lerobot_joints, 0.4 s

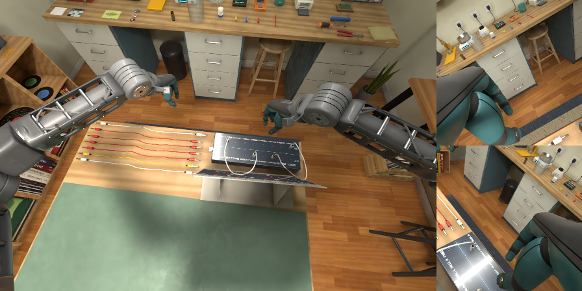R joints 74 58 -78 113 68 -62 42, 528 -171 324, -14 11 -98, 94 31 -10, 11, tips 15 28 124, 15 65 125, 6 44 74, -10 40 66. L joints 78 44 -82 92 61 -58 48, 644 156 321, -3 -13 -99, -99 15 1, 11, tips 15 -28 124, 15 -66 125, 6 -43 74, -10 -40 66. Torso joints 517. Base. Head 0 65. Camera 220 -1 838, 42 0 -91, 0 -100 0
{"right_j1.pos": 73.9, "right_j2.pos": 57.6, "right_j3.pos": -78.4, "right_j4.pos": 113.0, "right_j5.pos": 67.7, "right_j6.pos": -62.0, "right_j7.pos": 42.4, "right_grip.pos": 12, "right_thumb_x.pos": 15.4, "right_thumb_y.pos": 28.1, "right_thumb_z.pos": 124.2, "right_index_x.pos": 15.3, "right_index_y.pos": 65.0, "right_index_z.pos": 125.2, "right_middle_x.pos": 6.4, "right_middle_y.pos": 43.8, "right_middle_z.pos": 74.0, "right_ring_x.pos": -9.7, "right_ring_y.pos": 40.3, "right_ring_z.pos": 65.6, "left_j1.pos": 77.7, "left_j2.pos": 44.0, "left_j3.pos": -82.0, "left_j4.pos": 92.3, "left_j5.pos": 60.8, "left_j6.pos": -57.9, "left_j7.pos": 47.7, "left_grip.pos": 12, "left_thumb_x.pos": 15.1, "left_thumb_y.pos": -28.2, "left_thumb_z.pos": 124.4, "left_index_x.pos": 15.3, "left_index_y.pos": -65.7, "left_index_z.pos": 125.1, "left_middle_x.pos": 6.2, "left_middle_y.pos": -43.1, "left_middle_z.pos": 73.7, "left_ring_x.pos": -9.9, "left_ring_y.pos": -40.3, "left_ring_z.pos": 65.7, "t1.pos": 516.7, "forward.pos": 0.0, "left.pos": 0.0, "turn_left.pos": 0.0, "pan.pos": -0.1, "tilt.pos": 65.1}

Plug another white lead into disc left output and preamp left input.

{"right_j1.pos": 74.1, "right_j2.pos": 57.4, "right_j3.pos": -78.5, "right_j4.pos": 112.8, "right_j5.pos": 67.5, "right_j6.pos": -62.5, "right_j7.pos": 42.4, "right_grip.pos": 12, "right_thumb_x.pos": 15.3, "right_thumb_y.pos": 27.9, "right_thumb_z.pos": 124.2, "right_index_x.pos": 15.3, "right_index_y.pos": 63.8, "right_index_z.pos": 125.0, "right_middle_x.pos": 6.3, "right_middle_y.pos": 43.9, "right_middle_z.pos": 74.2, "right_ring_x.pos": -9.7, "right_ring_y.pos": 40.3, "right_ring_z.pos": 65.7, "left_j1.pos": 77.7, "left_j2.pos": 43.9, "left_j3.pos": -81.9, "left_j4.pos": 92.2, "left_j5.pos": 60.8, "left_j6.pos": -57.8, "left_j7.pos": 47.6, "left_grip.pos": 12, "left_thumb_x.pos": 15.6, "left_thumb_y.pos": -29.0, "left_thumb_z.pos": 124.4, "left_index_x.pos": 15.2, "left_index_y.pos": -65.3, "left_index_z.pos": 125.1, "left_middle_x.pos": 5.8, "left_middle_y.pos": -43.5, "left_middle_z.pos": 73.7, "left_ring_x.pos": -9.9, "left_ring_y.pos": -40.3, "left_ring_z.pos": 65.8, "t1.pos": 516.7, "forward.pos": 13.6, "left.pos": 114.2, "turn_left.pos": -1.5, "pan.pos": 0.1, "tilt.pos": 65.0}
